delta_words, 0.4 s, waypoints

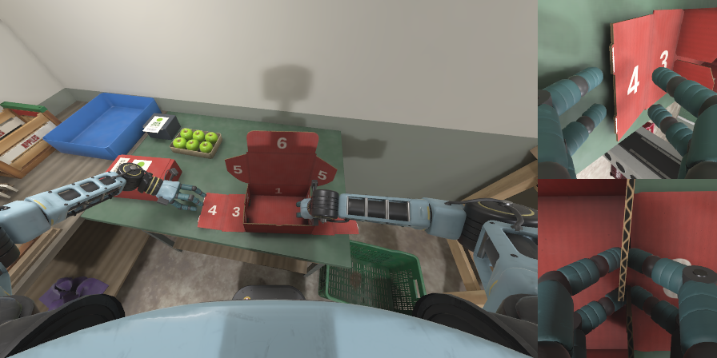R 146 619 288, 1 94 35, 100 0 -4, 0, tips 19 -8 128, 19 5 127, -19 8 126, -19 -5 125. L -264 593 313, 75 66 -3, 66 -75 -3, 39, tips 19 28 131, 19 -28 131, -19 -27 131, -19 27 131. Base. Head 0 55. Camera 638, 0 82 57, 100 0 0

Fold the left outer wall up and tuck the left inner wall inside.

R left 1 down 8 tipaway 1t500515491i500476483m500474484r500524484 L right 11 down 14 near 26 ccw 1 tipleft 2 open 1t500500500i500500501m500500501 B500500500
